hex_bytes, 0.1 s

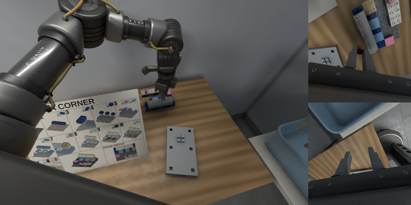R 442 402 189, 0 100 0, -4 0 -100, 42. L 46 517 445, 0 100 0, 42 0 91, 14. Base. Head 15 52. Camera 644, 0 79 62, 100 0 0

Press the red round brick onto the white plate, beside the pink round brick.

8008008008008008009E38968C68428098056ADFFF800800800800800
